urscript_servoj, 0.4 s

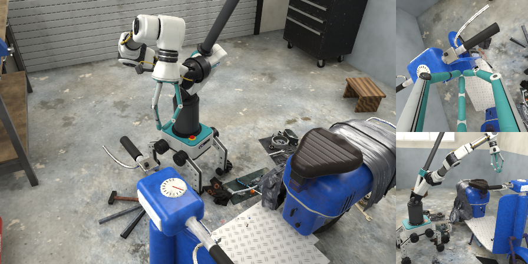R joints 32 127 13 57 -80 106 46, 520 -692 1069, 12 -34 -93, -23 90 -36, 5, tips 0 -9 199, 8 4 200, -8 4 200. Torso joints 43. Base. Camera 1129 -1244 1680, -50 61 -62, 77 64 0
servoj([0.5502, 2.2211, 0.2344, 0.9877, -1.3982, 1.8509, 0.8087])
rq_move(247)
set_thumb([0.000, -0.009, 0.199])
set_index([0.008, 0.004, 0.200])
set_middle([-0.008, 0.004, 0.200])
set_torso([0.043])
set_base([0.000, 0.000, 0.0000])

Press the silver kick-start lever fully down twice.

servoj([0.5521, 2.2279, 0.2369, 0.9963, -1.3908, 1.8597, 0.8198])
set_thumb([0.000, -0.008, 0.199])
